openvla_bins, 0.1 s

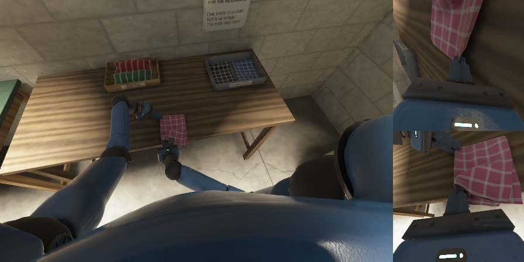R -168 64 810, -35 -43 83, 94 -16 31, 3. L -213 -84 895, 68 23 70, -71 45 54, 4. Base. Camera 770, 0 -48 -88

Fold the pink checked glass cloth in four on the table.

128 128 128 128 128 127 7 127 128 128 128 129 128 3 128 128 128
